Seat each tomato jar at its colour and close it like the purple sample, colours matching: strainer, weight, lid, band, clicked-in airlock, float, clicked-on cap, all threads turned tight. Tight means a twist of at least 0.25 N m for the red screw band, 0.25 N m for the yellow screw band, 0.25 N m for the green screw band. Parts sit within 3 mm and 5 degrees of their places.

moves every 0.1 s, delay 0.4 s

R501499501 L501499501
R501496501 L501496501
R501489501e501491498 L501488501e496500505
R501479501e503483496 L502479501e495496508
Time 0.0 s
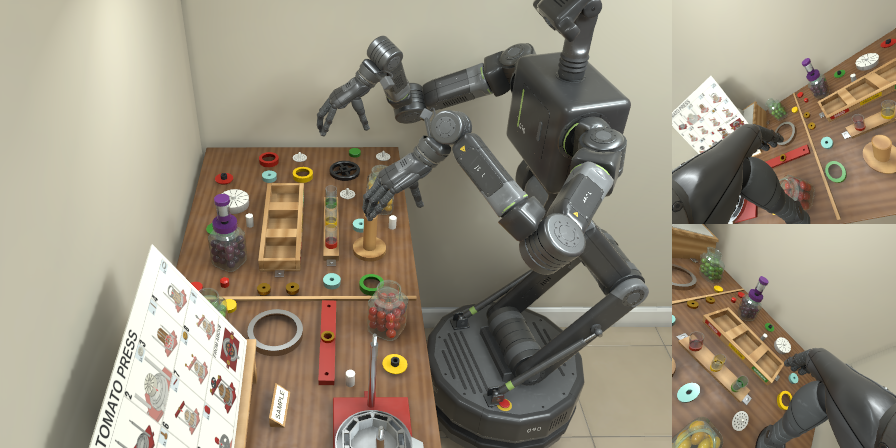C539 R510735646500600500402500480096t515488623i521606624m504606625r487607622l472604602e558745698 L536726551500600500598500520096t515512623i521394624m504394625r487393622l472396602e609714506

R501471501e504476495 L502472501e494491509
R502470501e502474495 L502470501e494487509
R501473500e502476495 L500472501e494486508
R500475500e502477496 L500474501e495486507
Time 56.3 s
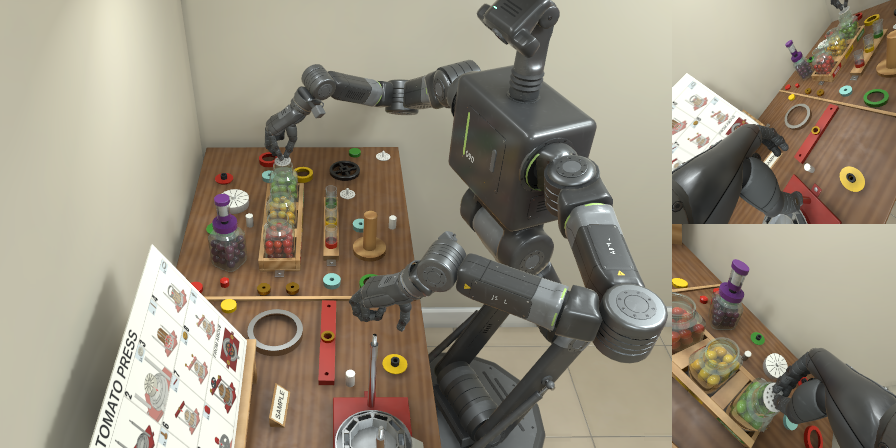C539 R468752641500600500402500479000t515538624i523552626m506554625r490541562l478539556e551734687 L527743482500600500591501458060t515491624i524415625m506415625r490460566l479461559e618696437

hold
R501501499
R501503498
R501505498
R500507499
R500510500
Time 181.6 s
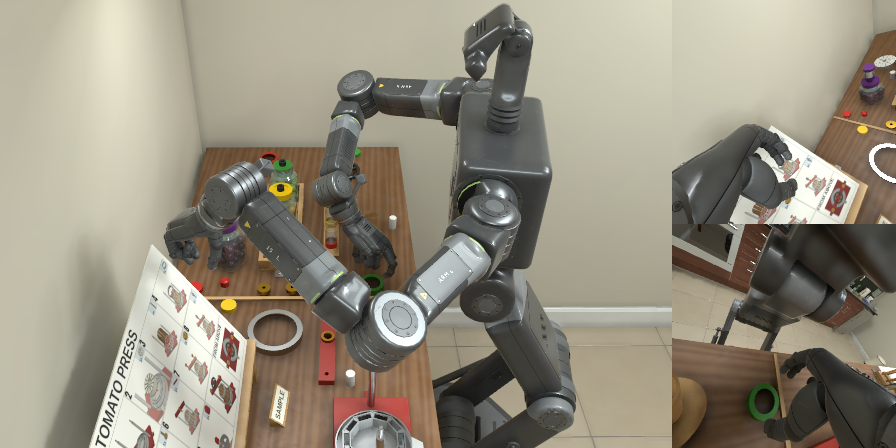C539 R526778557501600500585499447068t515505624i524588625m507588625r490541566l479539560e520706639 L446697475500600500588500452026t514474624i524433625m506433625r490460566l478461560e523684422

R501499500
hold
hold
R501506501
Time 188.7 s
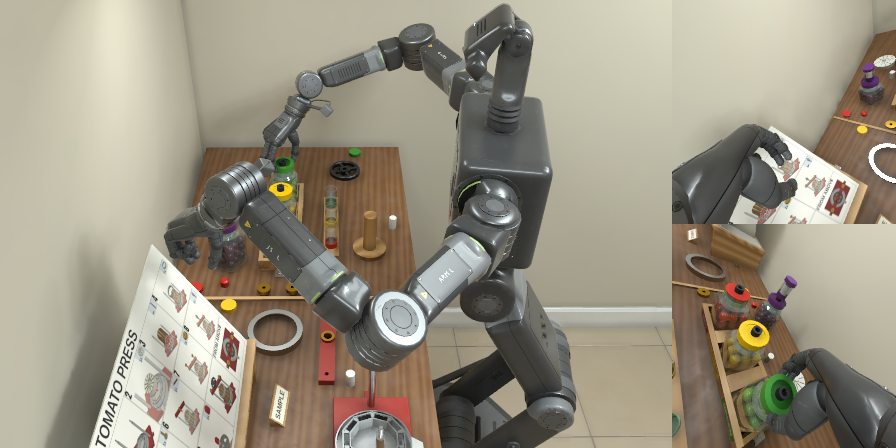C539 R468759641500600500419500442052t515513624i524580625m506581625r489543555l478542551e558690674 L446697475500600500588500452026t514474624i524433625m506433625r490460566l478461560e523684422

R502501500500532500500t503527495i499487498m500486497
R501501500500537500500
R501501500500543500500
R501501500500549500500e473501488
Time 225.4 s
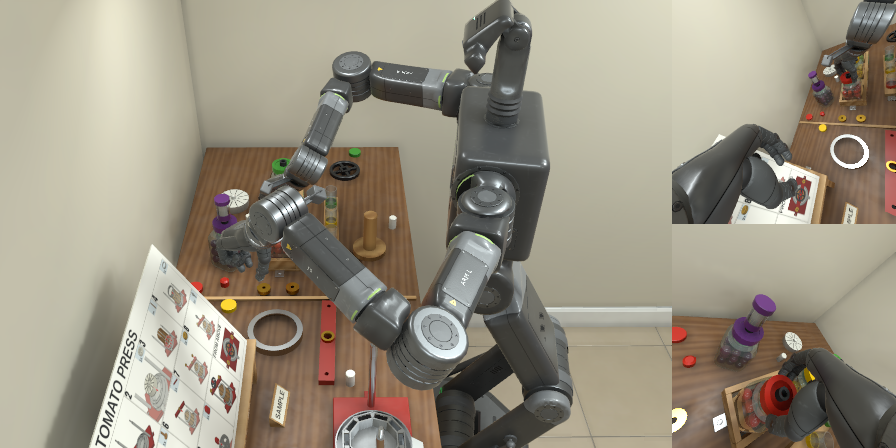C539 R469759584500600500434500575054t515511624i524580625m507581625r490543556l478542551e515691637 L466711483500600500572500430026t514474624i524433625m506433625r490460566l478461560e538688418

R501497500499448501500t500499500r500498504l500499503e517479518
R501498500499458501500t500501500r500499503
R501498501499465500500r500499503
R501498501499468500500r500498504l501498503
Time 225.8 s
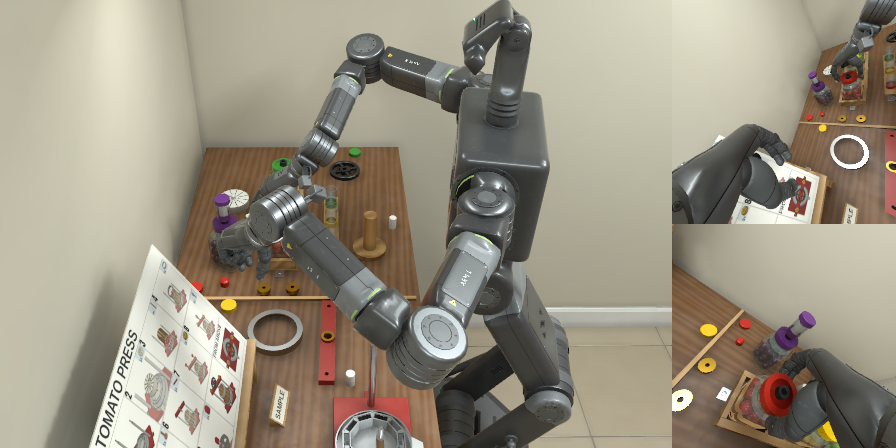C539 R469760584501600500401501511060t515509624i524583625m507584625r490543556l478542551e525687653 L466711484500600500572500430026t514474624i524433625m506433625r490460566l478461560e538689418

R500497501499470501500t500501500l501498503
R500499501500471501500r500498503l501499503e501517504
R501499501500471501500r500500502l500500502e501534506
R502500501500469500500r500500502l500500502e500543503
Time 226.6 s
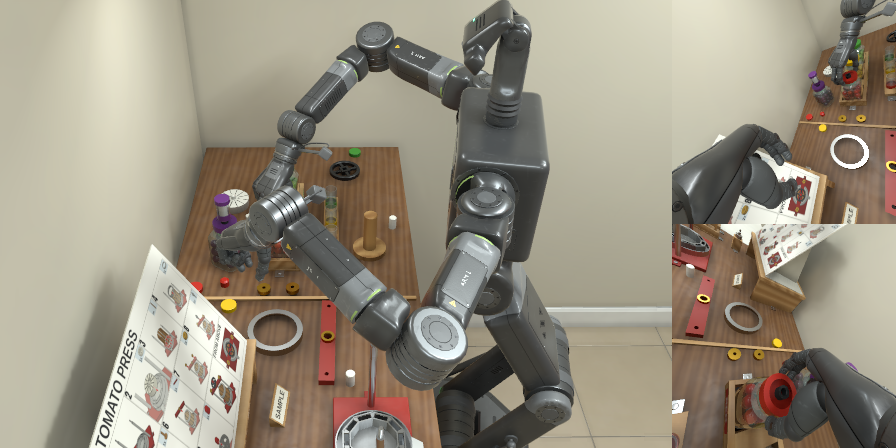C539 R469759584500600501441501419060t515509624i524584625m507584625r490539563l479539557e530685659 L466711483500600500572500430026t514474624i524433625m506433625r490460566l478461560e538689418

R502499500499455500500t500505500i499500500m499500500
R502499501500475500500t500508500i499496500m500496499r500500499
R502499502501505501500t500521497i499490499m500491498r500500497l500501498
R502499502501531501500t501532493i499483498m500485496l501500497e517494526
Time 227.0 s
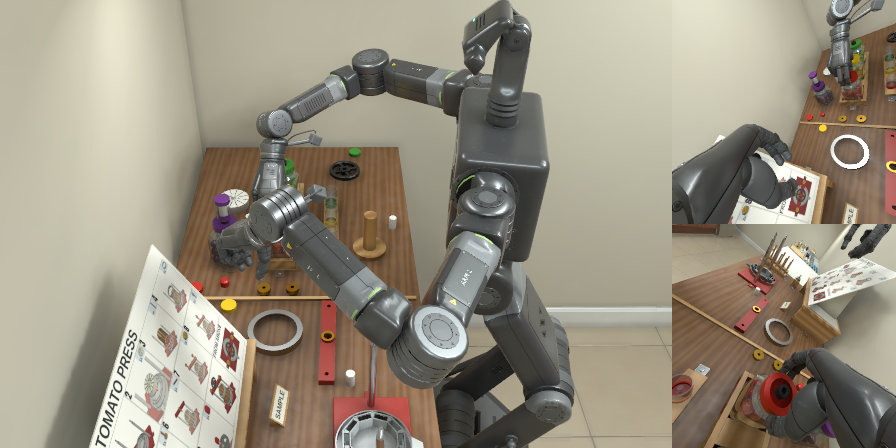C539 R469759584500600500500500400058t515511624i524583625m507583625r490540566l479539559e526700654 L466711484500600500572500430026t514474624i524433625m506433625r490460566l478461560e538689418

R502499502501548501500t502534492m500485496r500500497l501501497
R501499502500554500500t503534491i498482497m499483496r500500497l501501498
R501499501499549500500t504533492l500500498e517475524
R501499500499542501500r499500497l500500498e509459514
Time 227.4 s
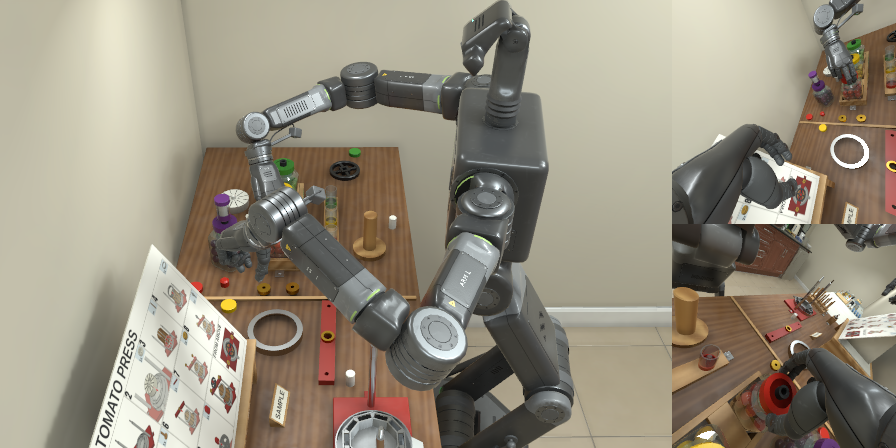C539 R469759584501600499539499408055t516512624i524582625m506581625r490540566l479539559e521702646 L466711483500600500572500430026t514474624i524433625m506433625r490460566l478461560e538689418

R500499500500536501500t504532492l500500498e502452503
R500499501500534500500t503525496i498487499m500488498r500501497l500501498
R501499501500532500500t503522496i498489499m501490498r500501497l500501498
R501499501500531500500t502523496i498488499l500501498
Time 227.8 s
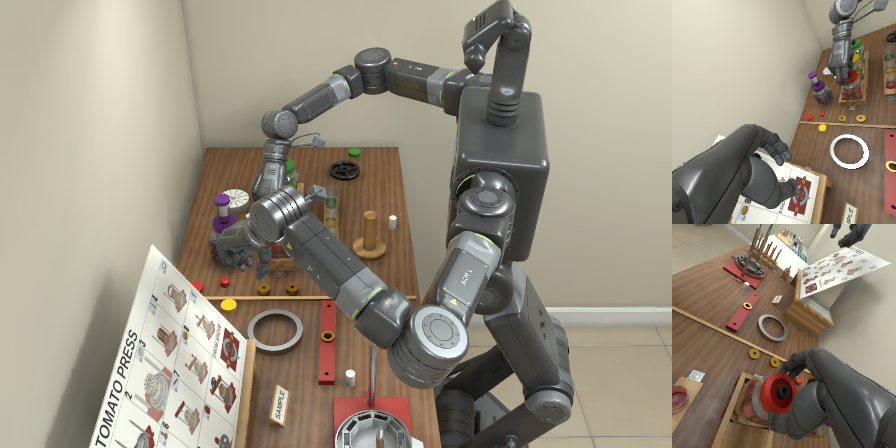C539 R469759584501600500472500404052t514514624i525581625m506581625r491540561l479540555e530697658 L466711484500600500572500430026t514474624i524433625m506433625r490460566l478461560e538688418

R501500500499530500500t502524496m500489498r500501498
R501500500499535500500t503529494i498485498m500486497l500501499
R501499501500541500500t504535491i498482497m500484496r500502499
R501499501500547500500
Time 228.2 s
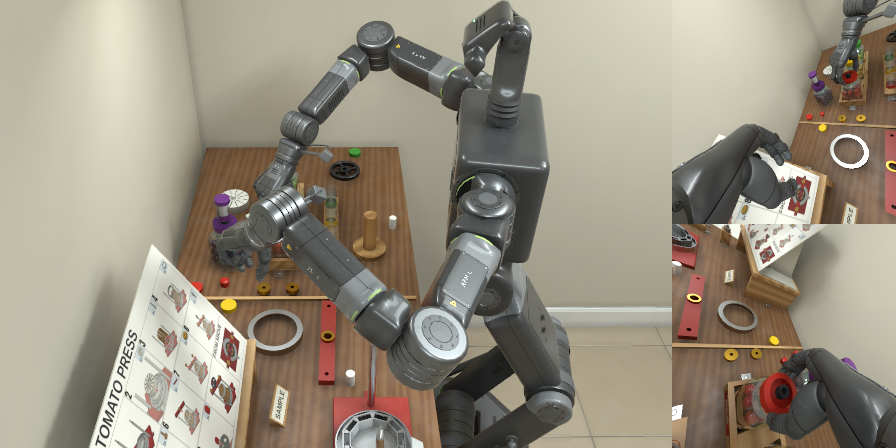C539 R469759584500600501432500427052t515514624i524581625m506581625r490541558l479541553e530681658 L466711483500600500572500430026t514474624i524433625m506433625r490460566l478461560e538689418

R500499500500551500500
R500499500500553500500t503533492i498483497e476509469
R500499501500554500500t503529494i498485498m500486497
R500499501500554500500t503524496i498488499m500489498e475508459
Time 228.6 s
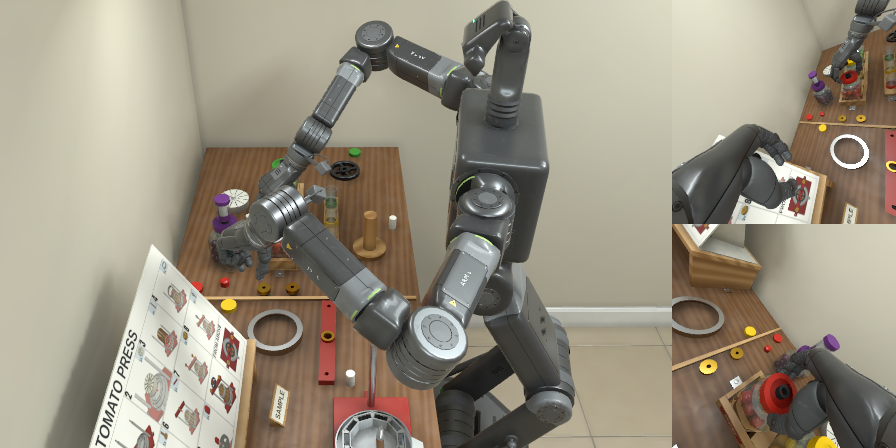C539 R469760584500600500407500464052t514514624i524581625m506580625r490542556l478542551e529683657 L466711484500600500572500430026t514474624i524433625m506433625r490460566l478461560e538689418

R500499501500555500500t503520497i498490499m500491498
R500499501501545500500t503521497
R501500501501525500500t503524496i498489499m500489498
Rt504531493i498486498m500486497
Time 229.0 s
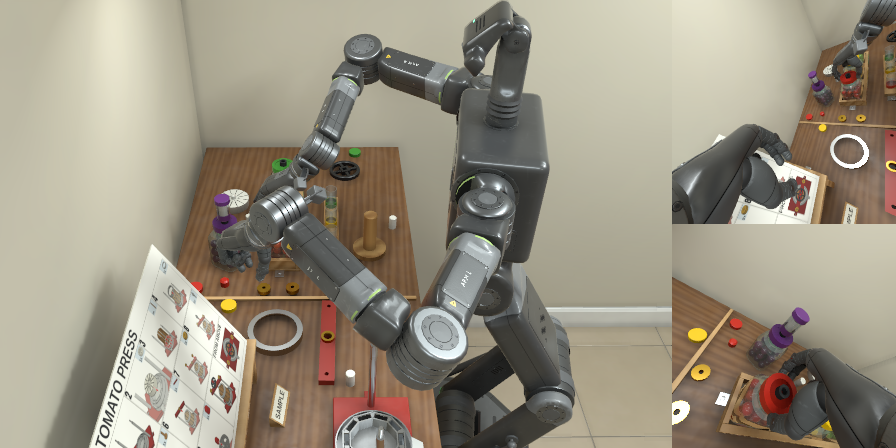C539 R469760584500600499403500523052t514514624i524581625m506580625r490543556l478542551e521687647 L466711483500600500572500430026t514474624i524433625m506433625r490460566l478461560e538689418

Rt505534491i498484497m500485496
Rt505535491i498483497m500484496
Rt503527495i499487499m500488498
R500499501500499500500t501509500i500496500m500496500
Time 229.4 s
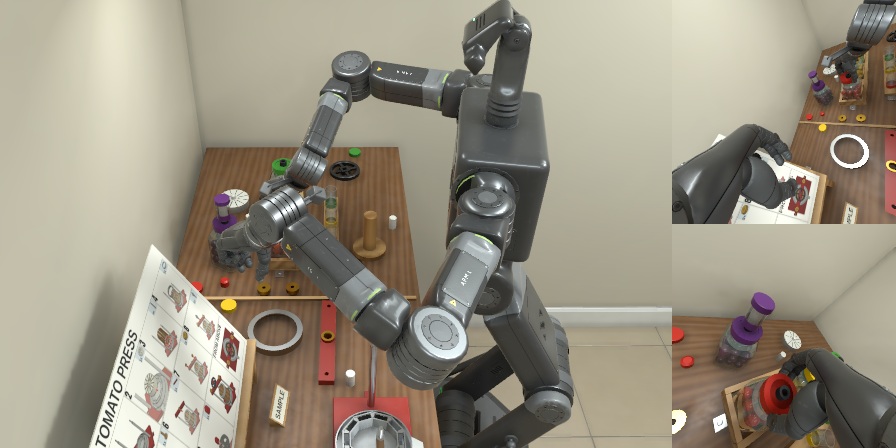C539 R469760584500600500438500578053t514513624i524581625m506580625r490543556l478542551e514691635 L466711483500600500572500430026t514474624i524433625m506433625r490460566l478461560e538688418

R500499501500494500500t499499500i500501500m500501500
R500499501499475499500t500499500i499501500m500501500e508490518
R500499501499455499500t500499500i500502500m500502500
R501499502500443500500t500499500i500503500m500502500e523487541
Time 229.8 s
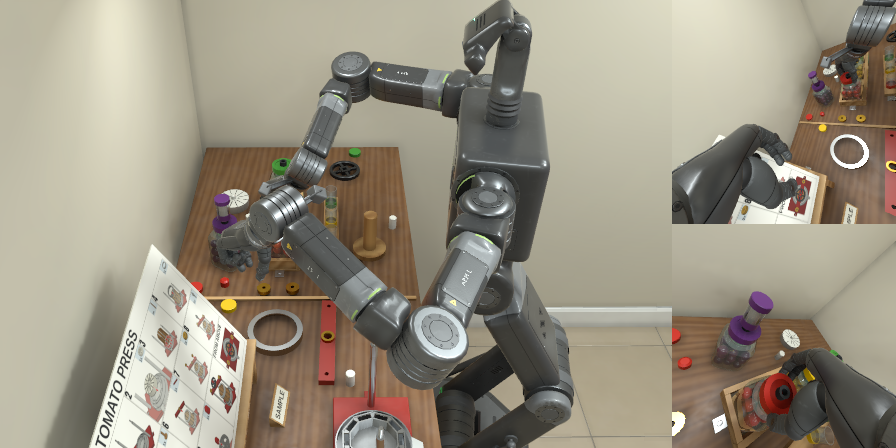C539 R469760584499600500438499578052t515513624i524581626m506580625r490543556l478542551e514692635 L466711484500600500572500430026t514474624i524433625m506433625r490460566l478461560e538688418

R502499502500439500500t499499500m500503500
R503499502500439500500t499499500i500501500m500502500e528488539
R502499501499441500500t499499500r500500501l500500501
R501499500499450500500t500500499r500498504l501498503e516480517
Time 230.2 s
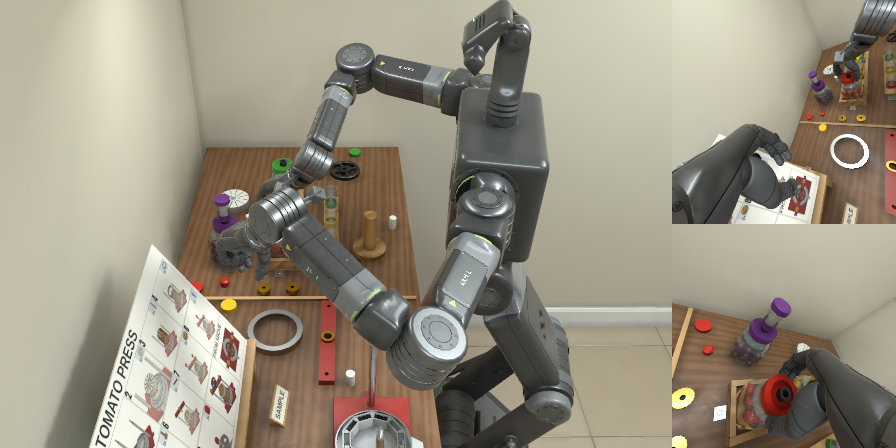C539 R468760584500600500413500549058t515509625i524582626m506582626r490543556l478542551e517689641 L466711483500600500572500430026t514474624i524433625m506433625r490460566l478461560e538688418

R501499500499460500500t501501500r500499503l500499503
R501498500499467500500
R501499501499470500500r500500502l500500502
R500498502499471501500
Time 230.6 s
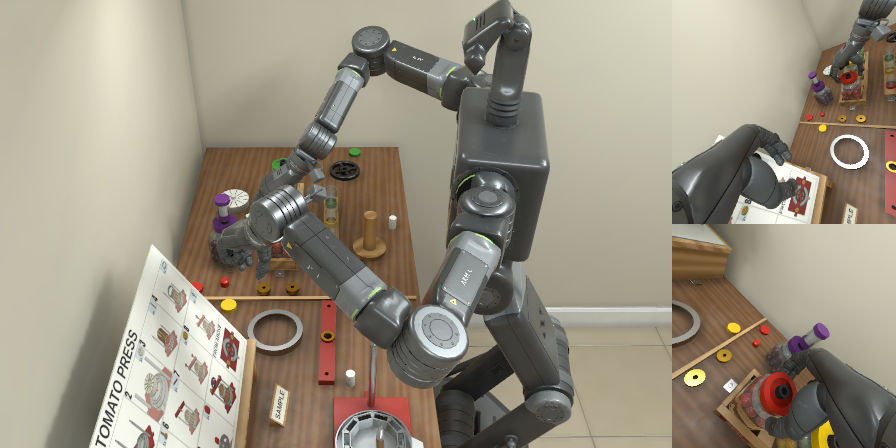C539 R469760584501600501404501472061t514508625i524584626m506584626r490543557l478542552e527684655 L466711484500600500572500430026t514474624i524433625m506433625r490460566l478461560e538688418

R500499502500472501500r500500502e502516505
R500499501500472501500r500500502l500500502e502533507
R501500501500471500500e501543505
R501499501500464500500r500500502e498549498
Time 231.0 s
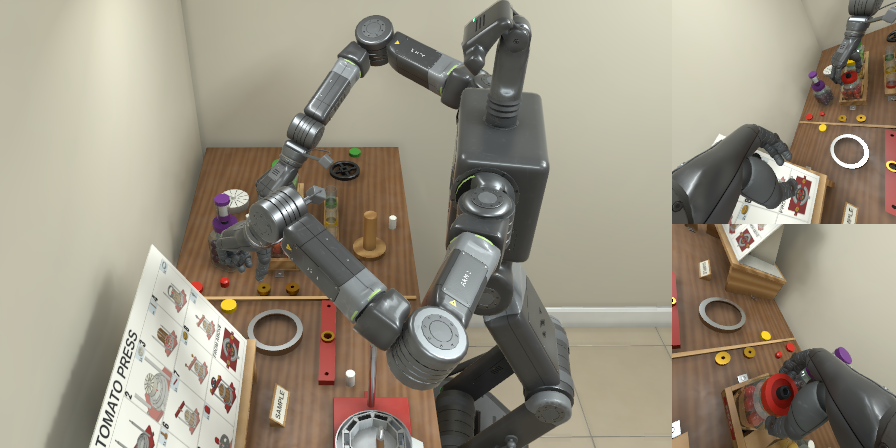C539 R469760584501600500426501433060t515509625i524584626m506584626r490542560l478541555e529678657 L466711483500600500572500430026t514474624i524433625m506433625r490460566l478461560e538689418

R502499501500457500500r500500502l500500502e491548487
R502498501499450500500t500504500i500495500m500495500r500499503l501499503
R502500500499445500500i499500500
R501499500500450500500t500504500i500501500m500500499l501499501
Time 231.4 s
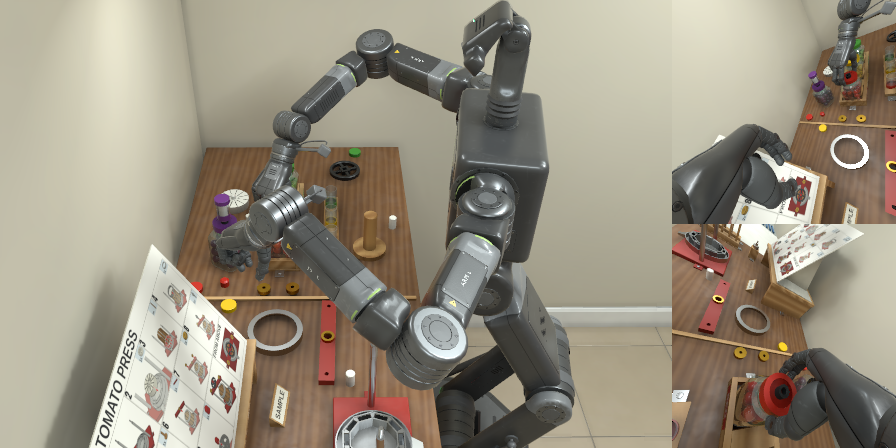C539 R468760584500600501457501410060t515509625i524584626m506584626r490542562l478540557e530688659 L466711484500600500572500430026t514474624i524433625m506433625r490460566l478461560e538689418

R502499500500468500500t500503500i500498500m500498499
R502499502500496500500t501516498i500491499m500492498r500500498l500500498
R502499502501525500500t501528494i499484498m500486497r500500497l500500497e514496521
R502499503501544501500t502533492i498484498m500484496l501500497
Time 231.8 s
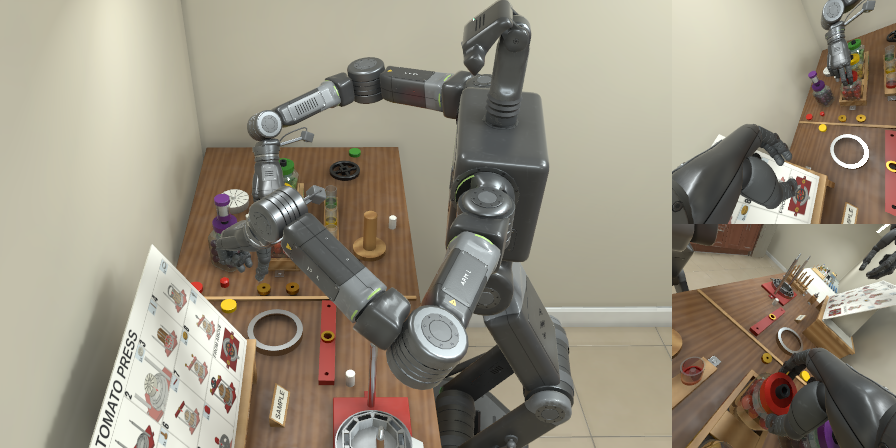C539 R469760584500600500513500401056t515511625i524583626m506582626r490541565l479540560e525702651 L466711484500600500572500430026t514474624i524433625m506433625r490460566l478461560e538689418

R502499502500553501500t503534492i498482498m500482496r500500497l501501497e525486536
R501499501499551501500t504533492r500500497
R501499500499545500500i498481497l500500498e514476519
R501499501500539500500t504531493i498483498m500483497r499500497l500500498
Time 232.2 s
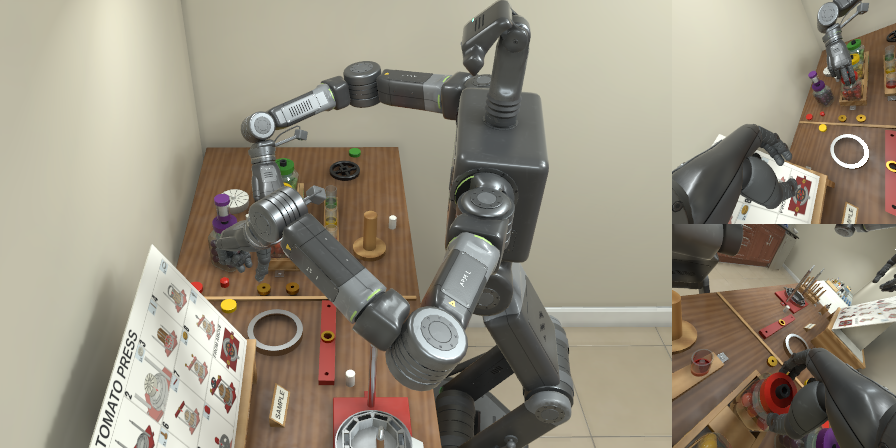C539 R469760584501600500527500404053t515514624i524582625m506581625r490541564l479539558e523703648 L466711483500600500572500430026t514474624i524433625m506433625r490460566l478461560e538688418

R501498501500536500500t504527494i498486498m500486497l500500498
R501499501500535500500t503525495i498487498m500487497r500501497l500501498e500477501
R502499501500533500500t502524495m500488497r500501498l500501498
R502499501500534500500t502525495m500487497
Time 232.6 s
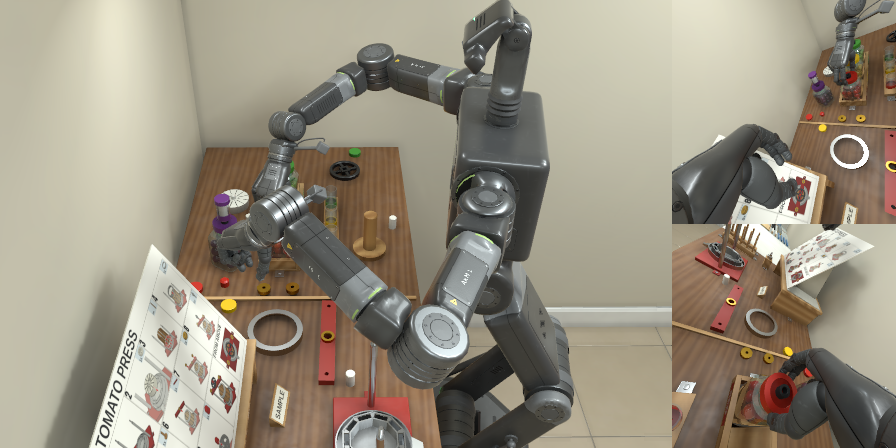C539 R469760584501600500456500410052t514514625i524581625m506580625r491540560l479540555e531697659 L466711484500600500572500430026t514474624i524433625m506433625r490460566l478461560e538688418

R502499501500539500500t502527494i498486498r500501499l500501499
R501499500500544500500t503531493i498484498m500484496
R501499500500549500500r500501499e483510481
R500499500500553500500r499501499
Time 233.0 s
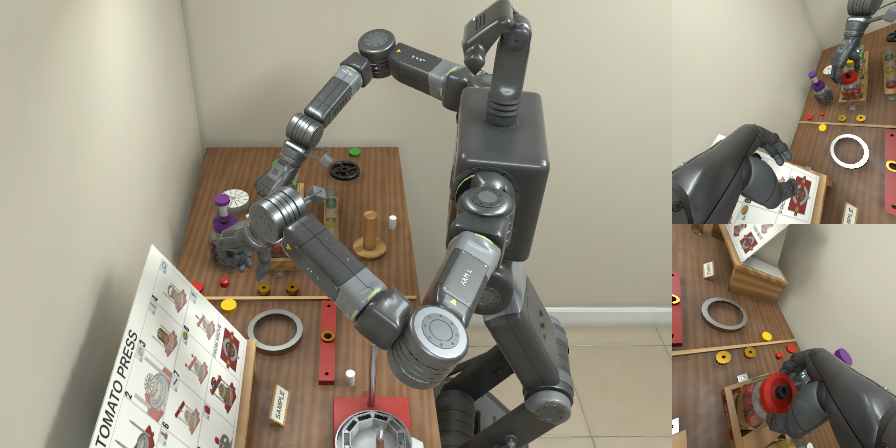C539 R469760584500600500425500434052t516514625i524581625m506580625r490541557l479541552e532688661 L466711483500600500572500430026t514474624i524433625m506433625r490460566l478461560e538688418

R500499500500554500500t503530493m500485496
R500499501500554500500e474511461
R500499501500554500500t502528494i498486498m500487497r500501500
R500499501501553500500
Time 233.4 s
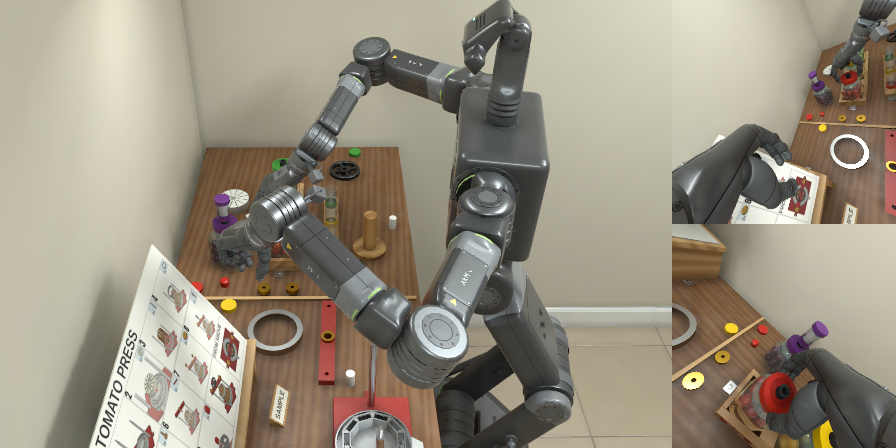C539 R469760584500600500400500493052t516514625i524581625m506580625r490542556l478542551e528692657 L466711484500600500572500430026t514474624i524433625m506433625r490460566l478461560e538688418

R501499501501539500500t503529494m500487497
hold
hold
hold
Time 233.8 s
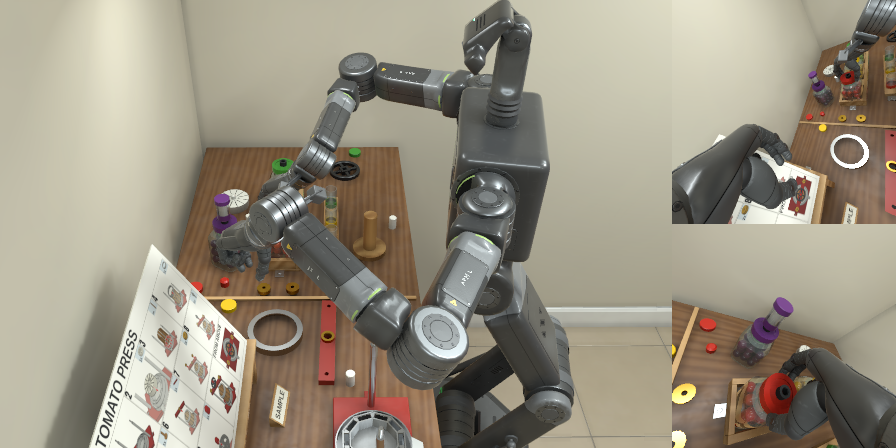C539 R469760584500600499421500561052t515513624i524581625m506580625r490543556l478542551e519696644 L466711483500600500572500430026t514474624i524433625m506433625r490460566l478461560e538688418

hold
R500499501500499500500t502518497i499491499m500492498
R500499501500494500500t500503500i500499500m500499500e501494504
R500499501500476499500t500499500i500501500m500501500
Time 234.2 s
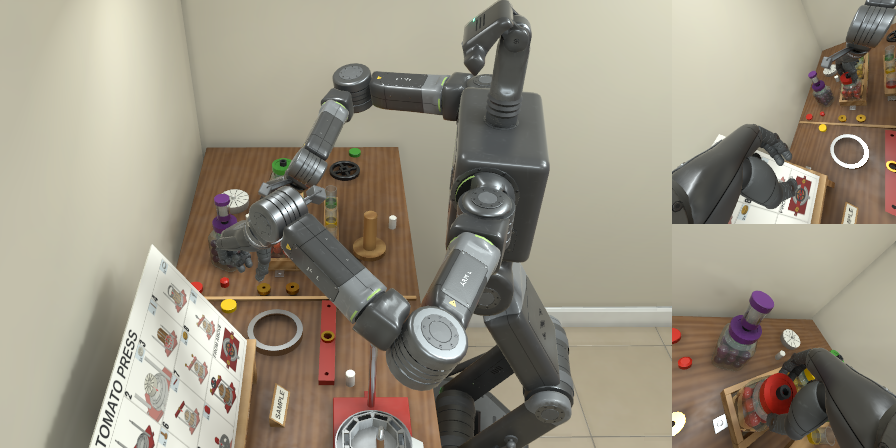C539 R469760584499600500438500578052t515513624i524581625m505580625r490543556l478542551e516700636 L466711483500600500572500430026t514474624i524433625m506433625r490460566l478461560e538688418

R500499501500455499500t500499500i500502500m500502500
R501499501500443500500t500499500i500502500m500502500e524486544
R502499502500439500500t499499500i500503500m500502500
R502499502500439500500t499498500m500502500e528486539
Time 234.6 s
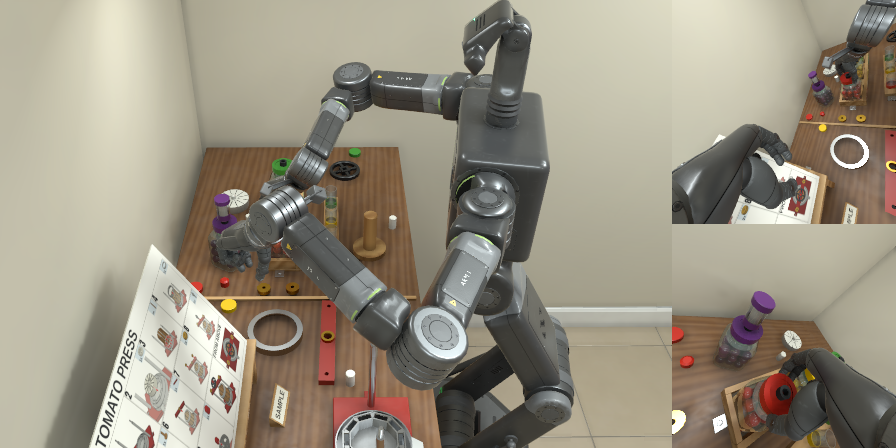C539 R469760584499600500434499575054t515511624i524581625m505580625r490543556l478542551e516699637 L466711484500600500572500430026t514474624i524433625m506433625r490460566l478461560e538688418

R502499501499440500500i500501500
R501498500499448500500r500498503l501498502e517480520 Le502500500
R501498500499457500500t500501500m501501500r500499503l500499503
R500498501499463500500t500501500
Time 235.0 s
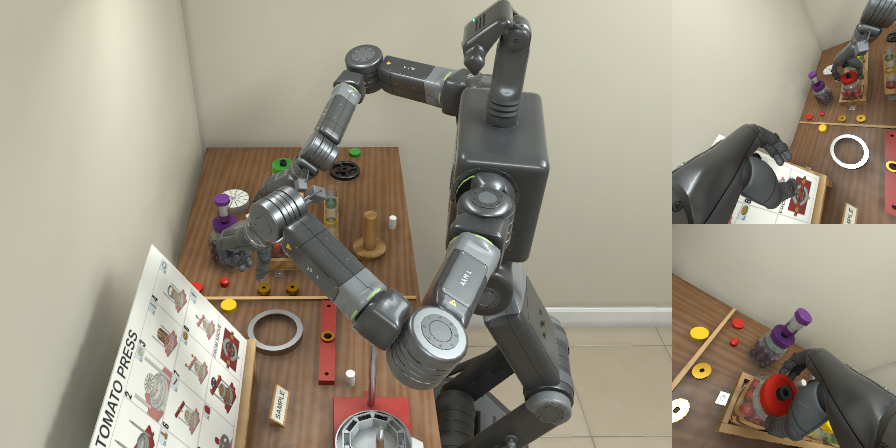C539 R469760584500600500402500521059t515509625i524583625m505582625r490543556l478542551e523694651 L466711484500600500572500430026t514474624i524433625m506433625r490460566l478461560e538689418

R500499502499466500500r500500502l500500502
R500499502499467500500
R501499501500468500500t500501500r500497504l500500502e500516500
R501499500500467500500r500498504e499531499 Le500500499
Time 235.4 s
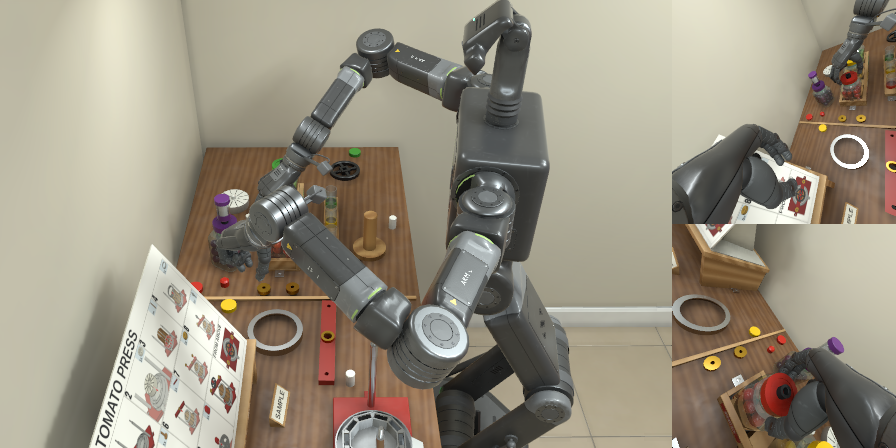C539 R469760584500600501412501452061t515508624i524584625m505584625r490542558l478540553e530688659 L466711484500600500572500430026t514474624i524433625m506433625r490460566l478461560e538688418

R501499500500461500500l500500502e497546493
R502501501500454500500r500500502e491546484
R502497501499448500500t500505500i500495500m500495500r500501503l501498503
R502499501499443500500
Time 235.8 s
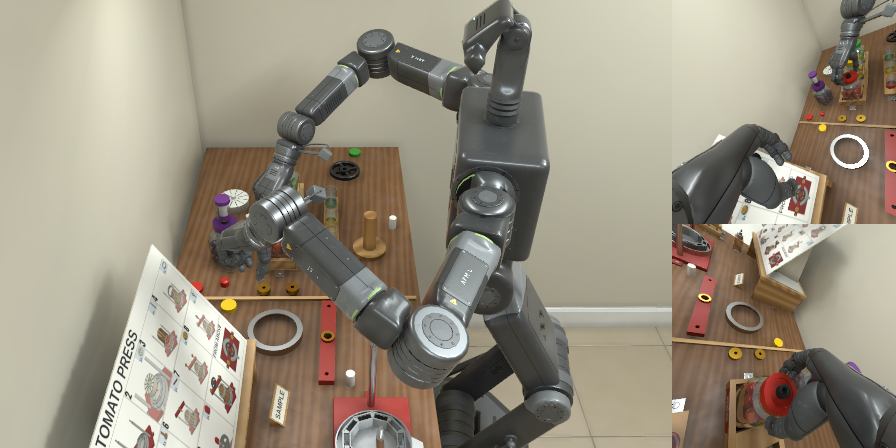C539 R469760584501600500442501419061t515509625i524584625m506584625r490541561l478540555e531688660 L466711484500600500572500430026t514474624i524433625m506433625r490460566l478461560e538688418

R502499500499452500500i500499500m500501500l501499502
R501499501500470501500t500507500i499497500m500497500
R501499502501500501500t501525496i499488499m500488498r500500497l500501498
R502500502501530501500t502540489i498479497m500480495l501500497e514495524
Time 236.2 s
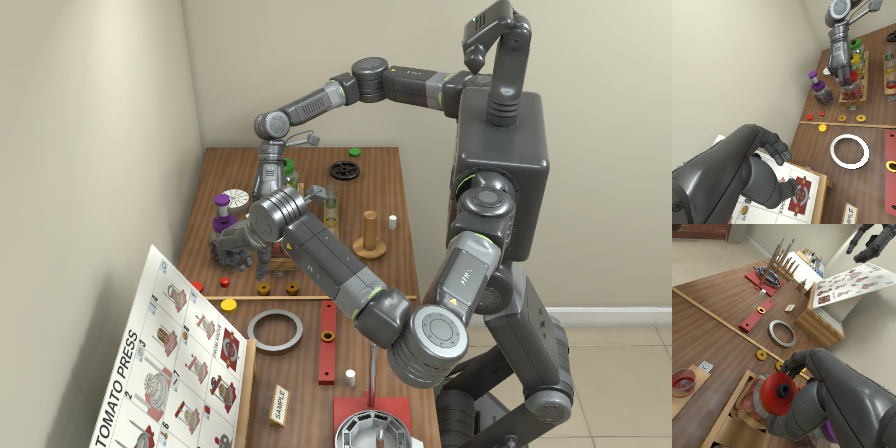C539 R469760584501600500505500400057t515511625i524583625m506583625r490540566l478539558e527703654 L466711484500600500572500430026t514474624i524433625m506433625r490460566l478461560e538688418

R502500502500549500500t503545486i498477496m500478494r500500497l501500497
R501499502500553500500t504545484i497475495m499477493r500500497l501501498
R501499501500550500500m499476493r500500497l500500498e520482527
R500500501500546501500r500500497l500500498
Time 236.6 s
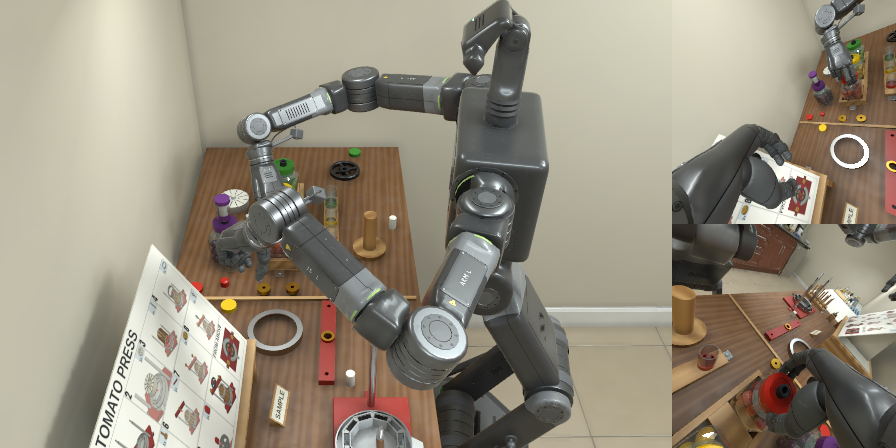C539 R469760584500600500537500407054t516513625i524582625m506582625r490540566l479539559e521705645 L466711483500600500572500430026t514474624i524433625m506433625r490460566l478461560e538688418

R501500500500542501500r500500497l500500498
R501500500500539500500e507495508
R501500500500540500500t504542486i498476495m501478494r500501497l500501498e506517503
R501500500500542500500t504540488i498478496m501479495l500501498e505535498
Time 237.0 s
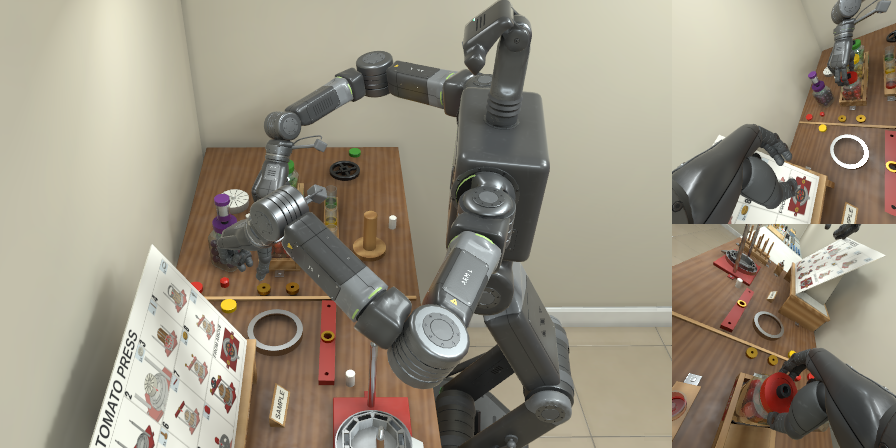C539 R469760584501600501472501404051t515515624i524581625m505581625r490540562l479540556e530701658 L466711484500600500572500430026t514474624i524433625m506433625r490460566l478461560e538688418

R500499501500545500500t504538489i498479496m501481495e502542491
R500499501500551500500t504536490i497480497r500501498l500501499
R500499501500551500500t504535491i497481497m500482495l500501499
R500499501500534501500t503534491i497482497m500483495r499501499
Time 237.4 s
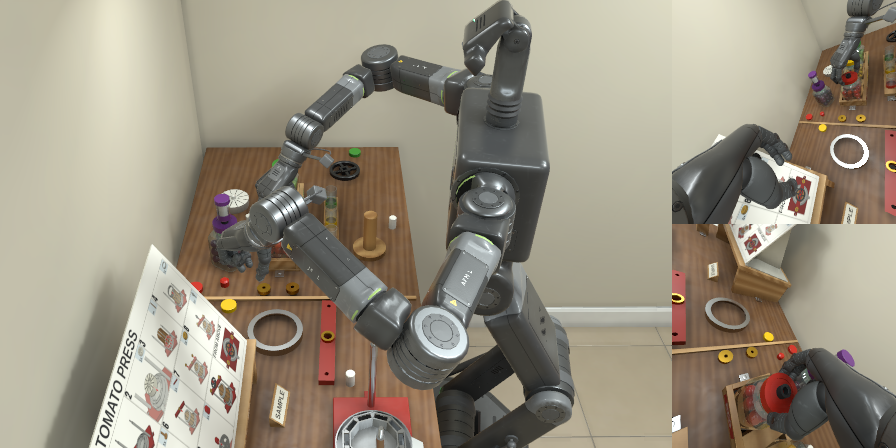C539 R469760584500600500422500438051t514514624i524581625m506581625r490541558l479540553e534699662 L466711484500600500572500430026t514474624i524433625m506433625r490460566l478461560e538688418

Ri498482497r499502499
R500499501501503500500t504535491
Rt505539489i498480497m500481495r500501500
Rt505541488i497479496m499480495
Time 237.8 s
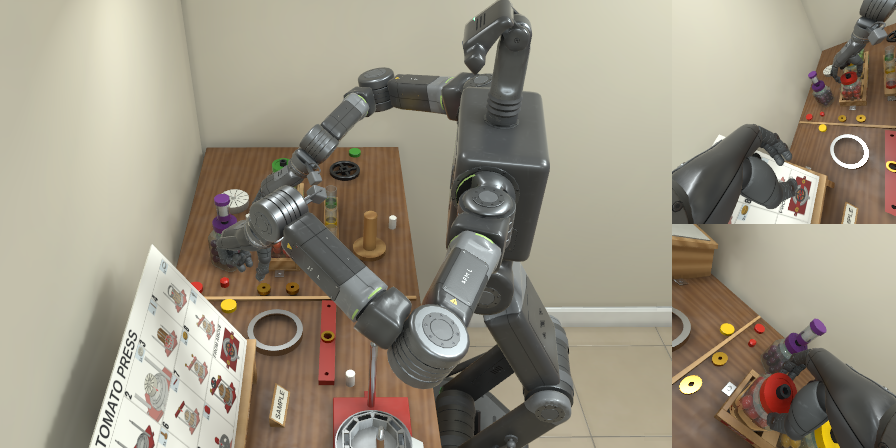C539 R469760584500600499401500490052t515514624i524581625m506581625r490542556l478541551e532712657 L466711484500600500572500430026t514474624i524433625m506433625r490460566l478461560e538688418

hold
R500499501500508500500t506540488
R500499502500519500500
R500499502500520500500
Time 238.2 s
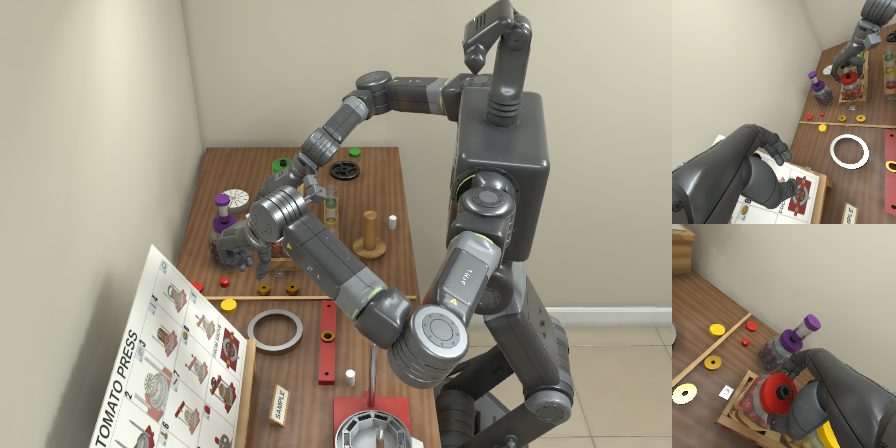C539 R469760584500600500400500502052t514514624i525580625m506581625r490543556l478542551e531713655 L466711484500600500572500430026t514474624i524433625m506433625r490460566l478461560e538688418

Rt505538489i498480496m500482495
hold
Rt510537490i497482497m500482495
hold
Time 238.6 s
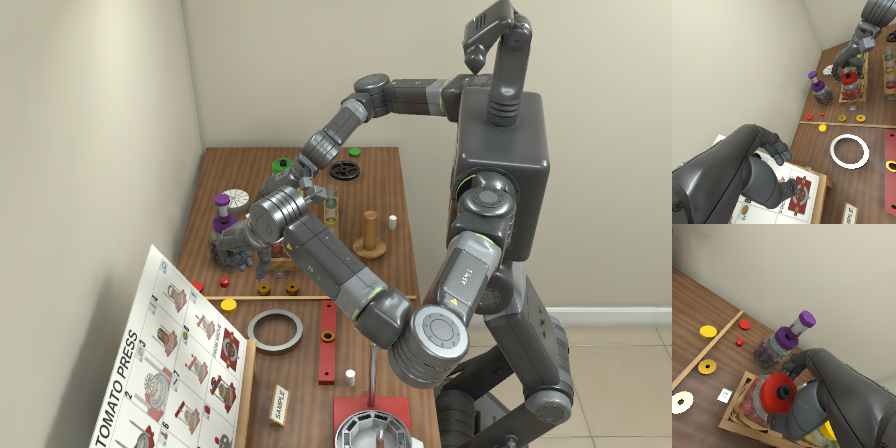C539 R469760584499600500401499516051t513514624i524580625m505580625r490543556l478542551e529714653 L466711483500600500572500430026t514474624i524433625m506433625r490460566l478461560e538688418

R500499502500503499500
R500499502500506499500
R500499502500508500500
Rt512537490
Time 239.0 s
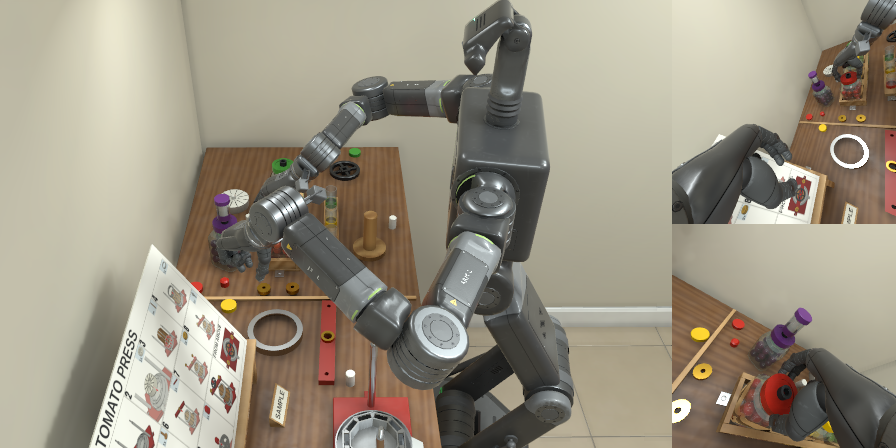C539 R469760584499600500402499521051t512514624i525580625m506580625r490543556l478542551e528715651 L466711483500600500572500430026t514474624i524433625m506433625r490460566l478461560e538688418

hold
Rt514536491i496483497m499483495
hold
Rt514532493i496485498m499484496
